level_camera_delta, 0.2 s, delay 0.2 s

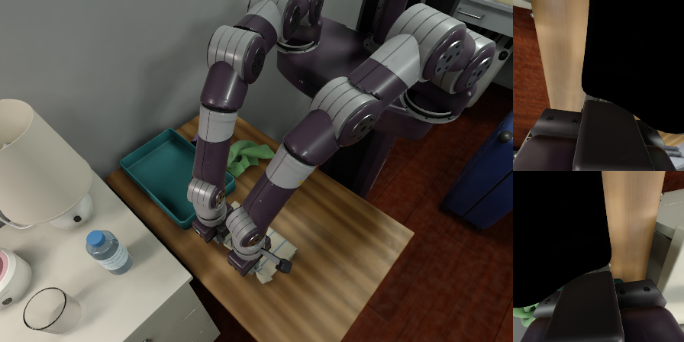R -115 760 350, 0 100 0, -68 0 -73, 2. L -28 760 271, 0 100 0, 68 -1 73, 6. Base. Camera 790, -2 80 60, 100 2 0

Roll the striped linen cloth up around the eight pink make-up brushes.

R499504500501500500510 L500505500501500501508 B500500500
